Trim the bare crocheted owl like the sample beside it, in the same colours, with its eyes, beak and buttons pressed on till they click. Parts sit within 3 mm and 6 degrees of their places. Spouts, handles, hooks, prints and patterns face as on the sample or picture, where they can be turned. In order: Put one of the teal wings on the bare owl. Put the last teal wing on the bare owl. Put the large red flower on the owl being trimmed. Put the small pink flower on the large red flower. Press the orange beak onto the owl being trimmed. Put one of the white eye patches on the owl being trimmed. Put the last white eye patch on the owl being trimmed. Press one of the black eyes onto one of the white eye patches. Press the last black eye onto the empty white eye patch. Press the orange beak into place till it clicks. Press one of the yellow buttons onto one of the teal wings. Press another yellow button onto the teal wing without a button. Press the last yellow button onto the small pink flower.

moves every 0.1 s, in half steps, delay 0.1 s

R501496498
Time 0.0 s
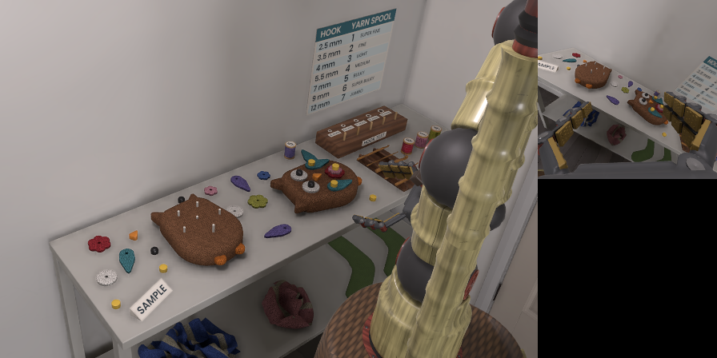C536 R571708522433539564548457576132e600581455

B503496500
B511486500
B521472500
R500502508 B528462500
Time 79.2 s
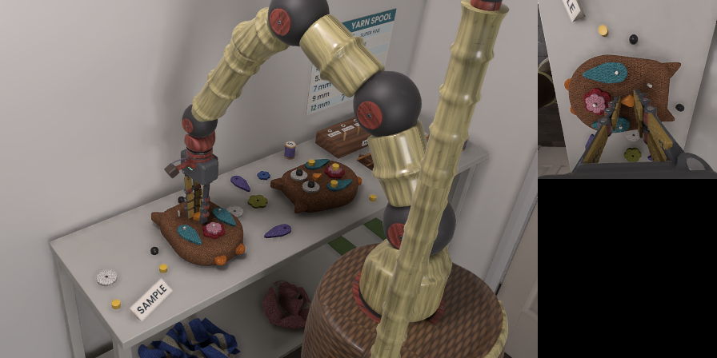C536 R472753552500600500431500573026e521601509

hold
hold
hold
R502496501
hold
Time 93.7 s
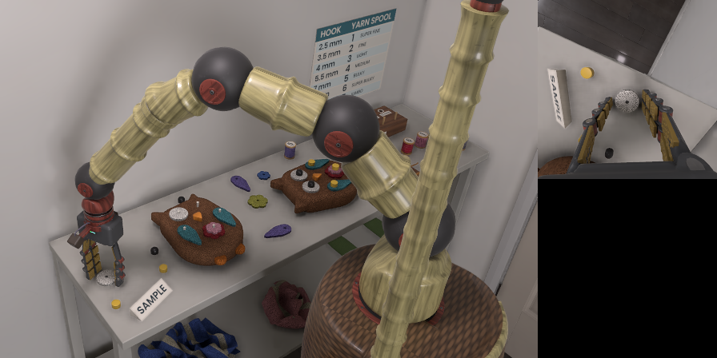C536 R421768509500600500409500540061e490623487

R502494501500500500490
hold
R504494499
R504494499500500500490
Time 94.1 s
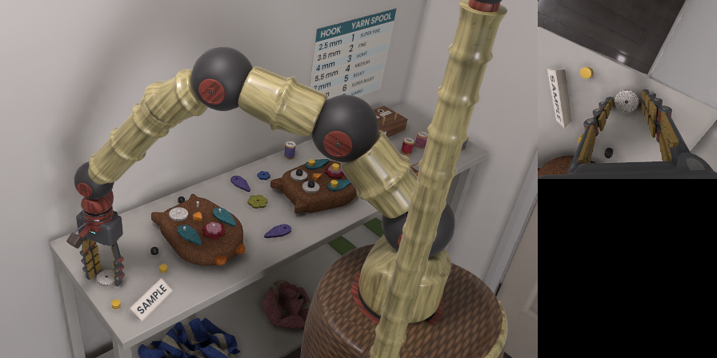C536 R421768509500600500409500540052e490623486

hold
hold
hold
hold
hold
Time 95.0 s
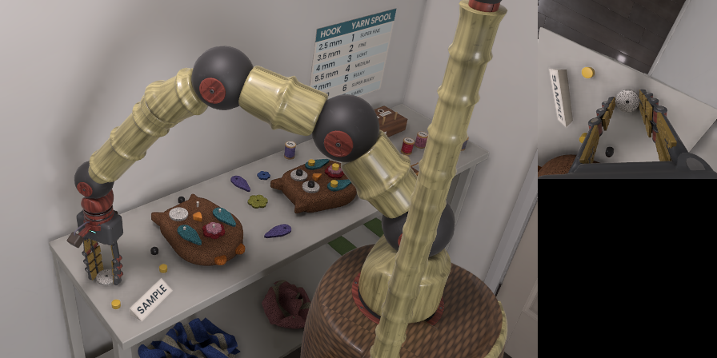C536 R421766509500600500409500540048e491621486

R505434504
R514414517
R530406532
R549414554
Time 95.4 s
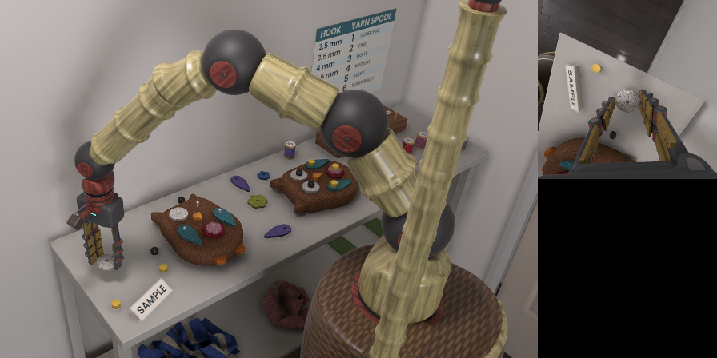C536 R423751512500600500408500540048e498611486

R563432569
R573454580
R577470585
R580486588
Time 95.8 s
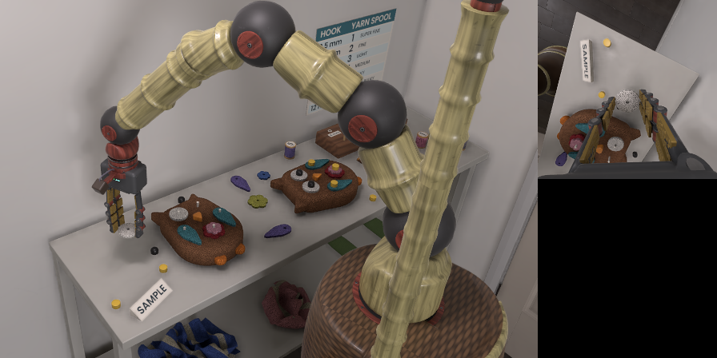C536 R437740527500600500409500540048e508602493

R580492590
R580496590
R580496588
R581500586
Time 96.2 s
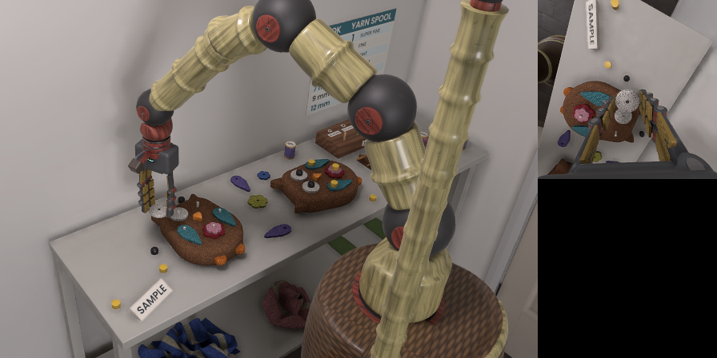C536 R453740545500600500409500540048e517599502

R578502583
R567504576
R556506564
R543508546
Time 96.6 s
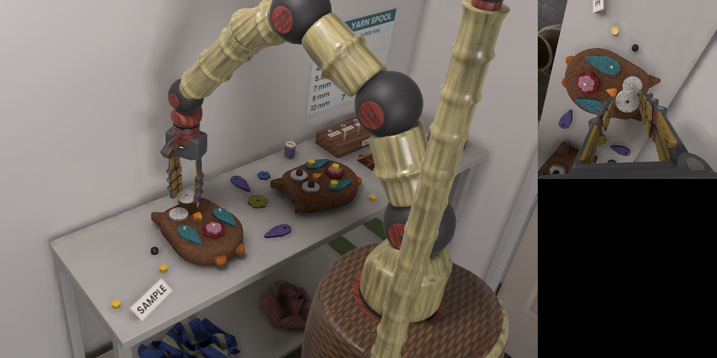C536 R467741561500600499409500540048e523600510

R531510530
R516508515502500501500
R507504506
Re485502514
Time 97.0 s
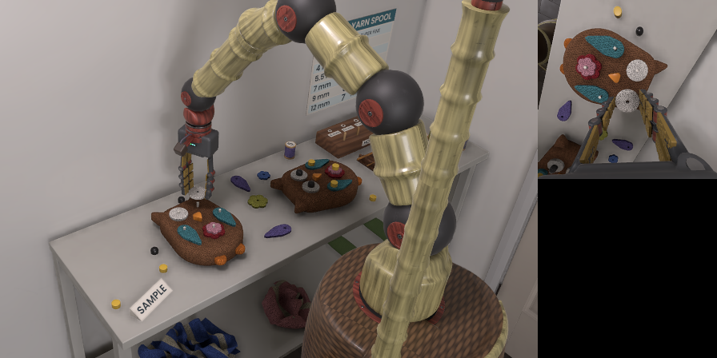C536 R471743565500600500409500540048e525601513

hold
hold
hold
hold
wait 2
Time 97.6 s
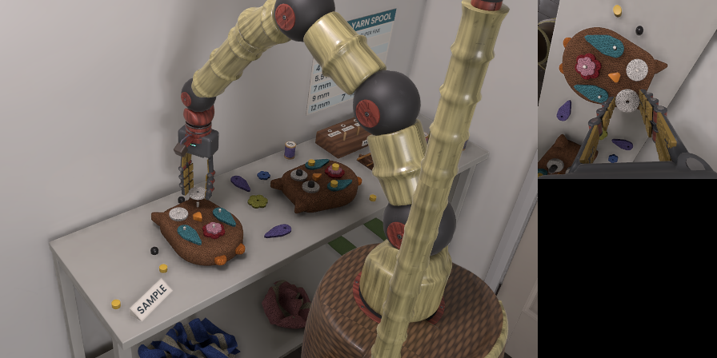C536 R470744565500600500409500540048e524600513

R501498498
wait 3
R502500499
R502506499
R503516497
R502522499
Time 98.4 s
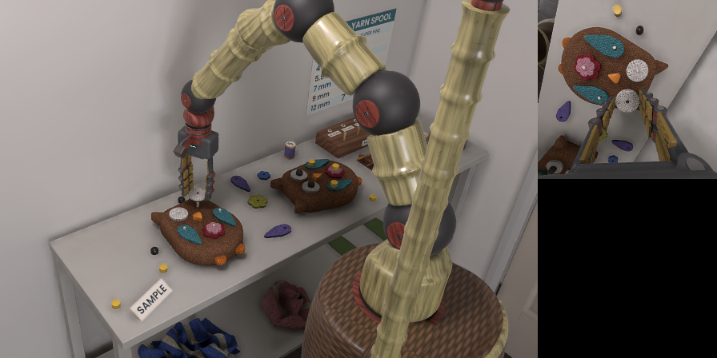C536 R471745565500600500409500540048e523601514

R502522499
R502518499
R501516498
R501516498
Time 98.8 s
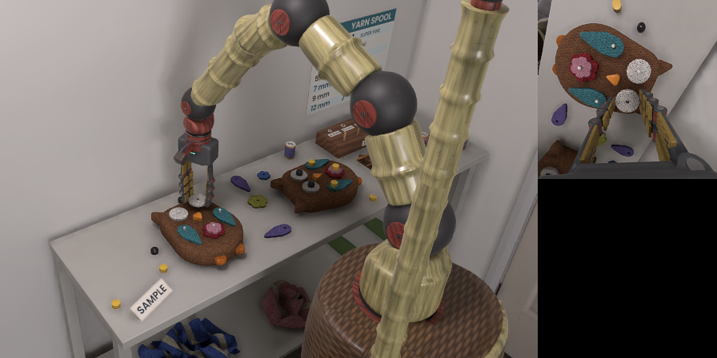C536 R471750565500600500409500540048e522604515

R502516501
R502514499
R502510499
hold
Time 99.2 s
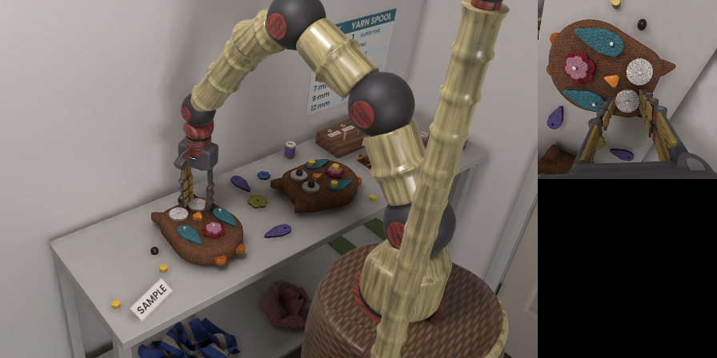C536 R470753565500600500409500540048e521606516

R502500499
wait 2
R502498499500500500507
R502496499
hold
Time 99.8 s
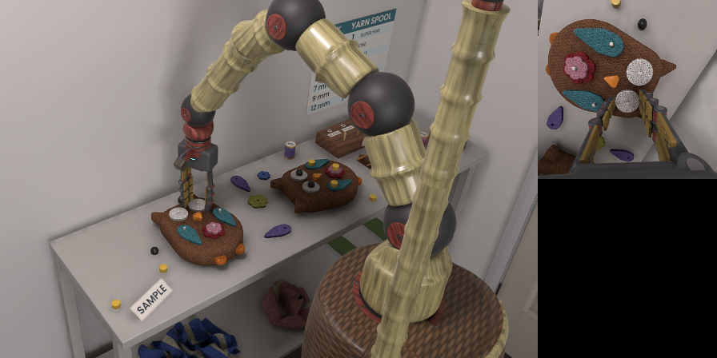C536 R470753565500600500409500540048e521606516

hold
hold
hold
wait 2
R502488501500500500477
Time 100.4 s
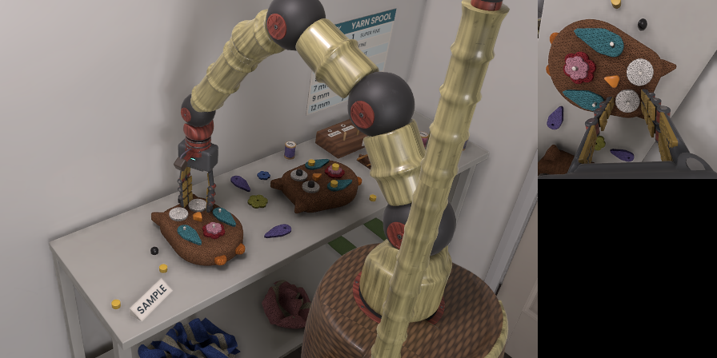C536 R471753565500600500409500540055e521606516

R501478498
R499460496
R495446490501502502500
R478436475506506508500
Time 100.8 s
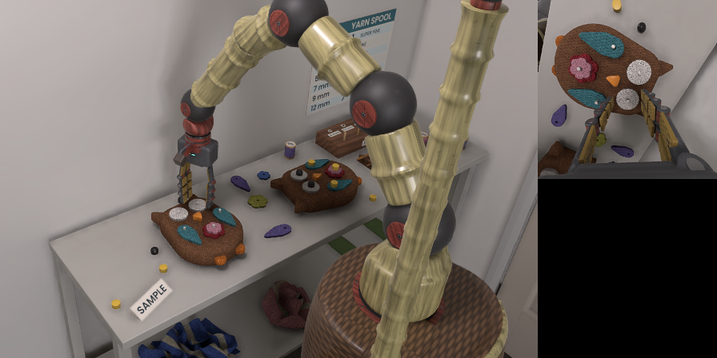C536 R470747564500600501409499541053e523602513

R463438456511510514500
R450454435513514518500
R440472426513516520500
R438492421504518514500
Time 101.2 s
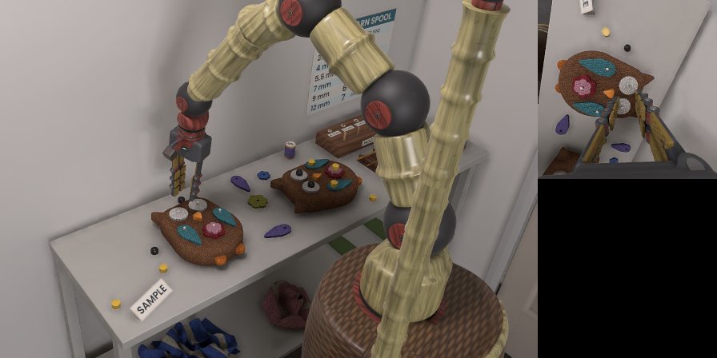C536 R460738553488599510414485548032e525593501

R440506422493518502500
R444524429486518490500
R452540438484516483500
R466554453486512483500
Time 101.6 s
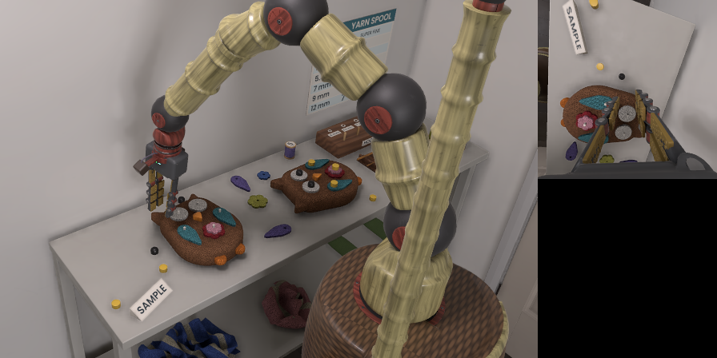C536 R450741540492599506419490558032e519595497

R482556470489508488500
R496546486493504494500
R502532494
R502518499
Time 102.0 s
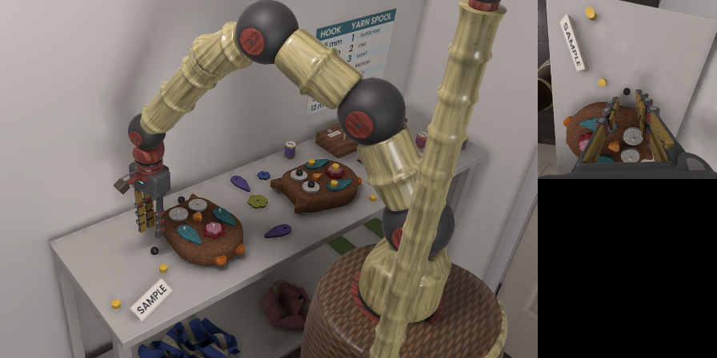C536 R446753534501600500422500563032e508606499

R502508499
hold
hold
hold
hold
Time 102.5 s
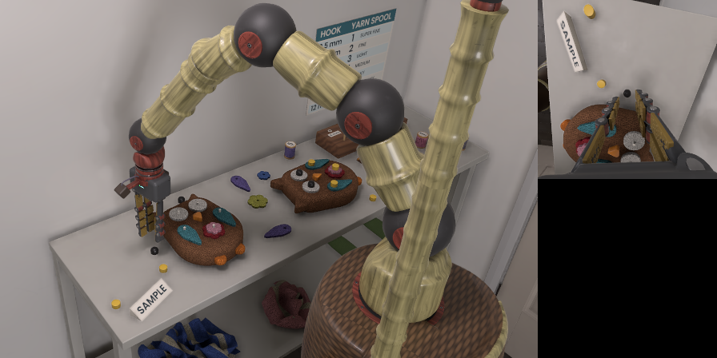C536 R446754534500600500422500562032e507607499

hold
hold
R503496503
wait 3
R504506499
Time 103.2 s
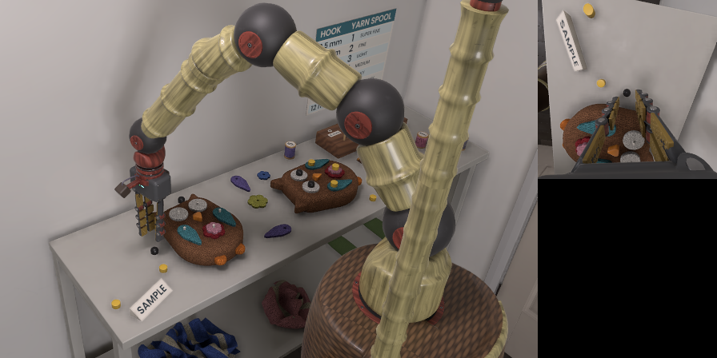C536 R446754534500600500422500562032e507607499

R504518499
R506538500
R504550501
R504552499
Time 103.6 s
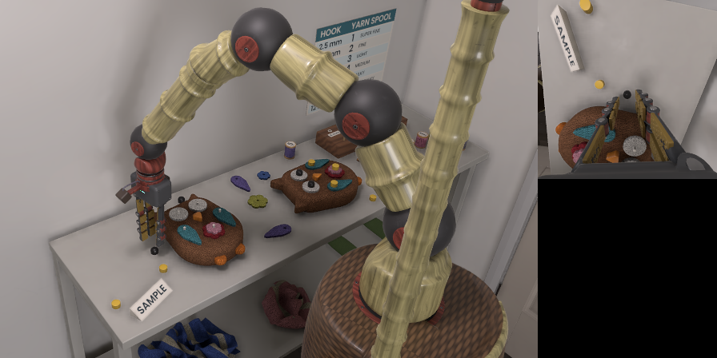C536 R446761534500600500422500562032e505612501

R502542501
R502526501
R502514501
hold
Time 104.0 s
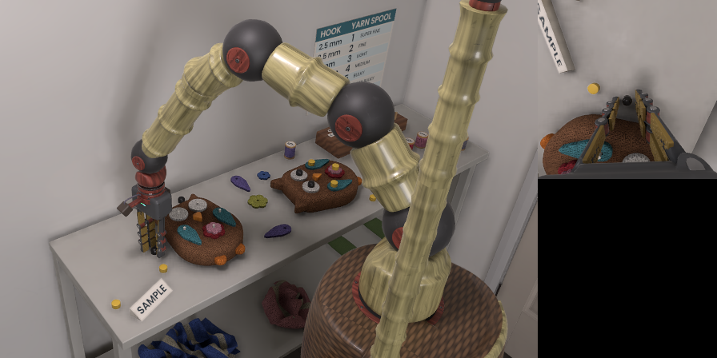C536 R446768534500600500422500562032e502616502

R504500499
hold
hold
R504498499500502500490
R504496499500502500490
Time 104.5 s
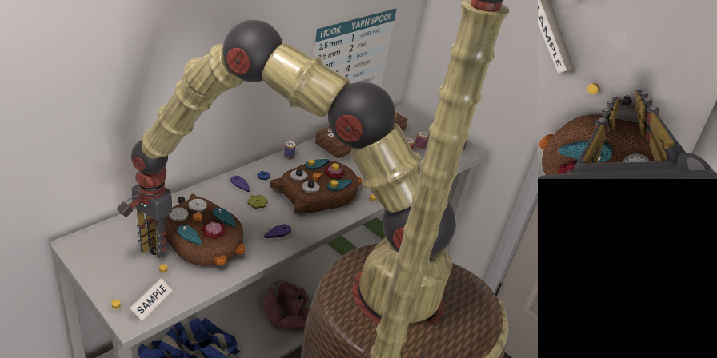C536 R446768534500600500422500563032e502616502

R504496499500500500490
hold
R502496499500500500469
hold
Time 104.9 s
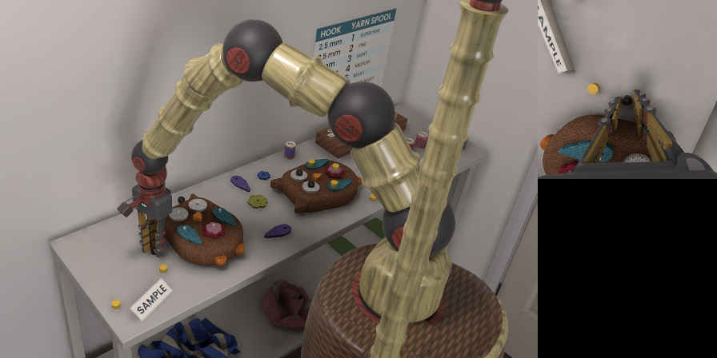C536 R446768534500600500422500563022e502616502

hold
hold
hold
hold
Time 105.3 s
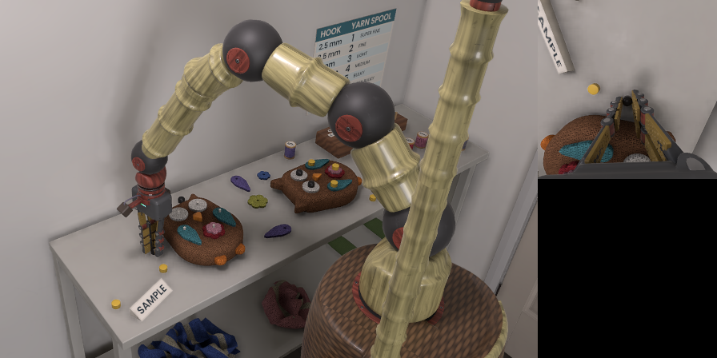C536 R446768534500600500422500563019e502616502

R502488501
R502476501
R502458501
R504442501
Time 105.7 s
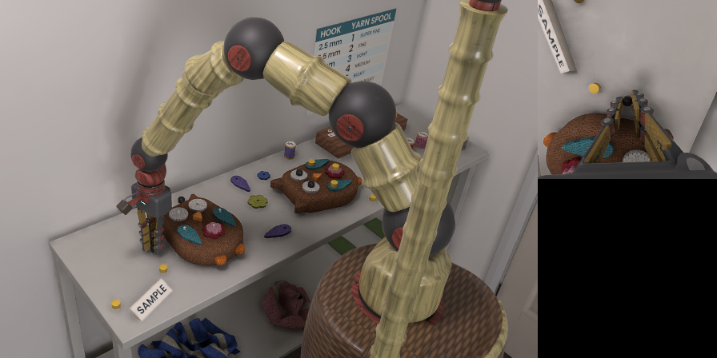C536 R446764534500600500422500563018e504613501

R505420506
R509406513
R519402527503500505500
R527412541505500510500
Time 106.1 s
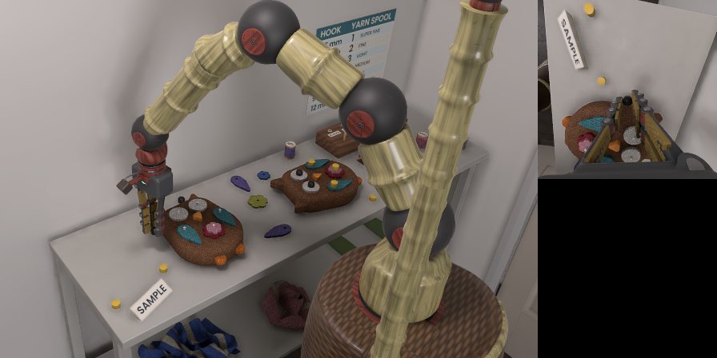C536 R447749536499600501422499563018e509605499

R541438560505500510500
R550466571
R550492571497500495500
R542502562495500490500
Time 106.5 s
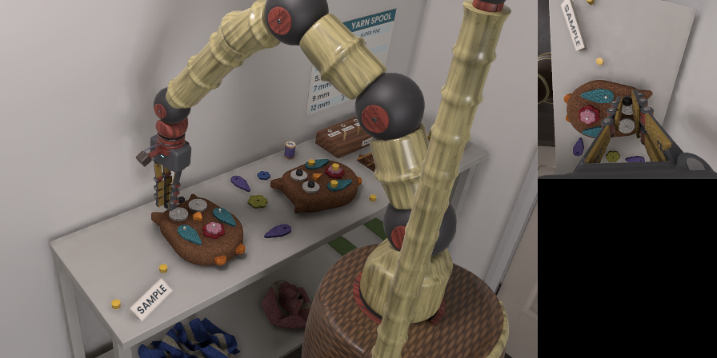C536 R456739549495600503422494563018e520597503

R531510544495500490500
R521512527
R513508512501500498500
R507504504
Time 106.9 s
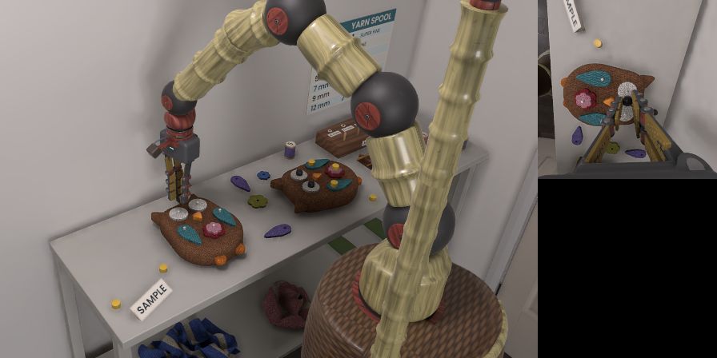C536 R461742556500600500422500563018e520600508

hold
hold
hold
Re486504511
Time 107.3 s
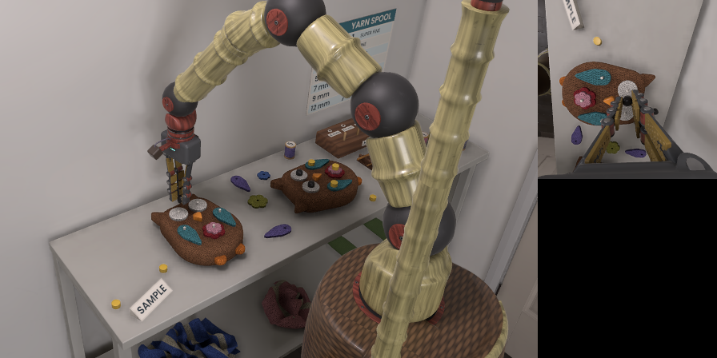C536 R461742556500600500422500563018e520600508

hold
hold
hold
hold
R501502496
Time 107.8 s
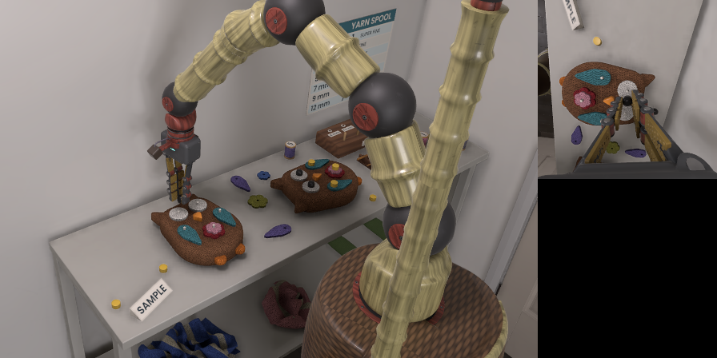C536 R461742557500600500422500563018e519600508

R500508494
R496520491
R495526490
R498526493
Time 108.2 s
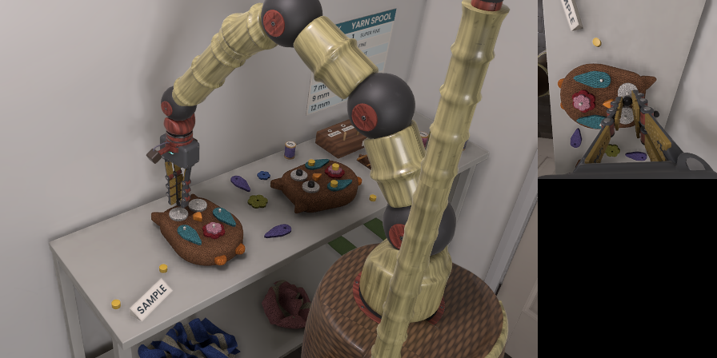C536 R460746555500600500422500563018e517602509

R501520496
R502516499
R502514499
R502510501
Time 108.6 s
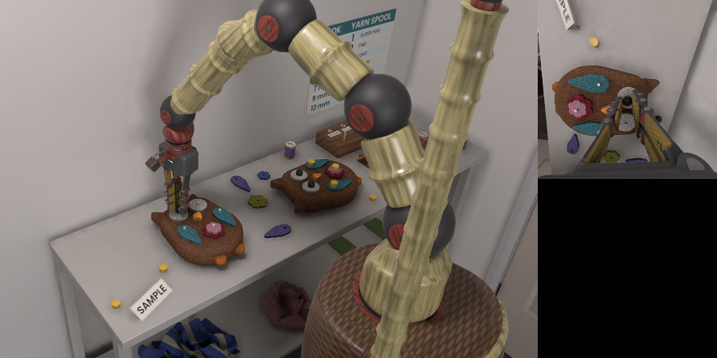C536 R459750555500600500422500563018e516604509

R502506499
hold
hold
R504498499
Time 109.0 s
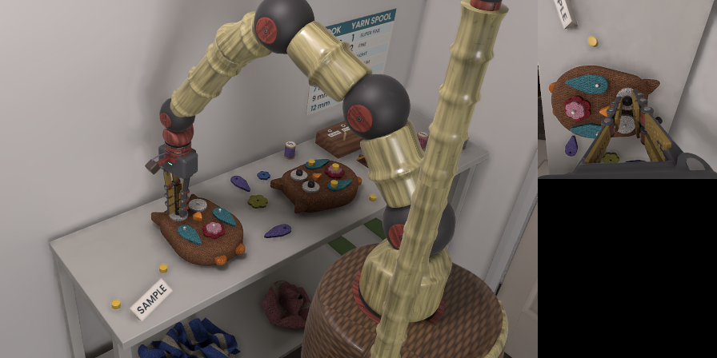C536 R459751555500600500422499563018e516605510

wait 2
R504502499
R504504499
R504508499
R504510499
hold
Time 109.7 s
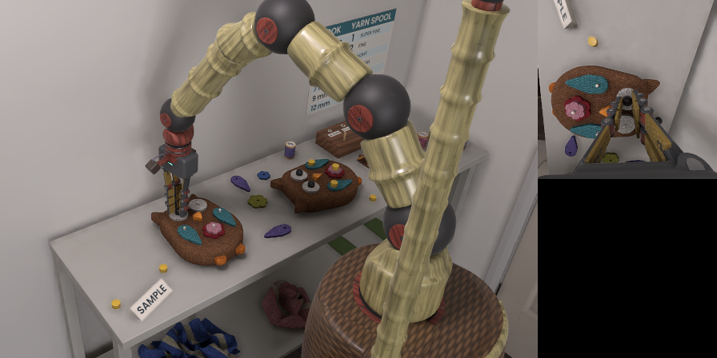C536 R459751555499600500422499563018e515605510

hold
R504516499
R504522499
R504528499
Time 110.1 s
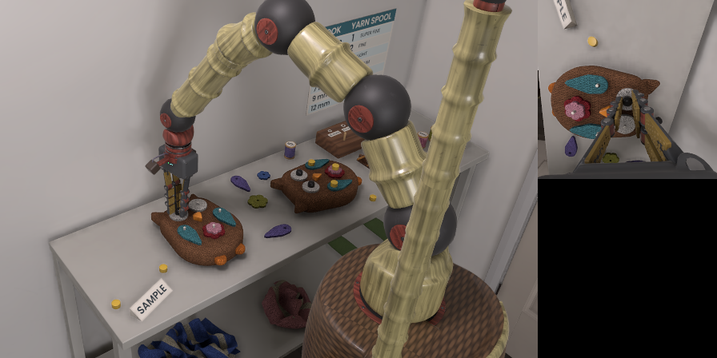C536 R459752555500600500422499563018e515606510

R504530499
R507532498
hold
hold
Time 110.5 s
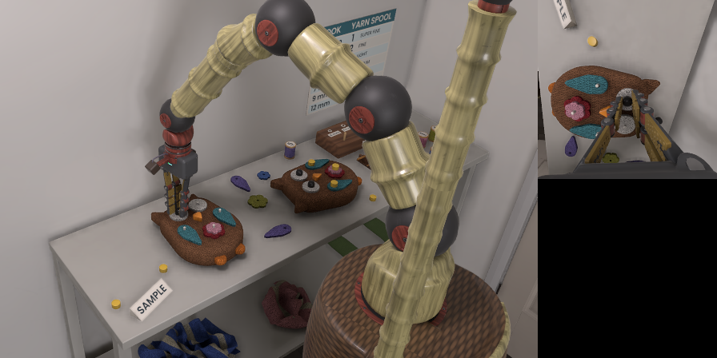C536 R459752555500600500422500563018e515607510

R504516499
R504502499
R504498499
R504496499
hold
